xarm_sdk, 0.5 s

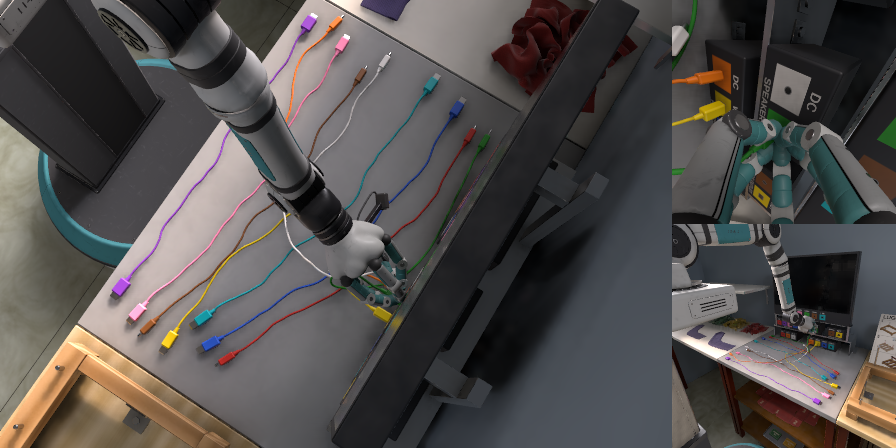R 761 -72 145, 83 -16 -53, 31 -66 69, 5, tips 0 -17 145, 2 -5 143, 6 6 144, -5 3 145, -17 -1 146. Base. Camera 748 -244 1274, -11 19 -98, 85 53 1
arm.set_servo_cartesian([761.2, -72.1, 144.9, 127.9, -29.8, 57.7])
arm.set_gripper_position(25)
arm.move_thumb(0.0, -17.2, 145.1)
arm.move_index(2.5, -5.5, 142.6)
arm.move_middle(5.5, 5.6, 144.1)
arm.move_ring(-5.1, 2.7, 144.6)
arm.move_little(-16.6, -0.5, 145.6)
base.move(0.0, 0.0, 0.0)

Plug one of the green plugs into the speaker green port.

arm.set_servo_cartesian([720.2, -68.0, 188.0, 132.1, -28.3, 56.6])
arm.set_gripper_position(163)
arm.move_thumb(0.0, -26.7, 146.4)
arm.move_index(20.4, -7.7, 146.0)
arm.move_middle(13.2, 18.3, 146.1)
arm.move_ring(-13.8, 18.0, 146.1)
arm.move_little(-23.1, -5.8, 146.4)
base.move(0.5, 0.0, 0.0)
